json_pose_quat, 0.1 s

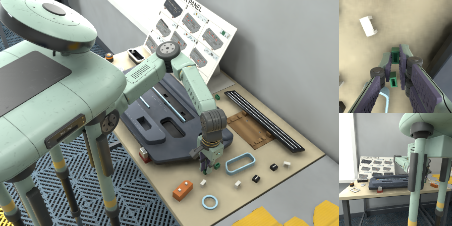R 402 -358 853, 0 0 -100, 30 96 0, 11. Base. Camera -319 -746 1903, 57 45 -69, 62 -79 0
{"arm": {"position": [0.402, -0.358, 0.853], "rotation": [0.002, -0.149, -0.989, -0.002], "gripper": 0.011}, "base": [0.000, 0.000, 0.000]}

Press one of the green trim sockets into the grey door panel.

{"arm": {"position": [0.402, -0.358, 0.861], "gripper": 0.000}}
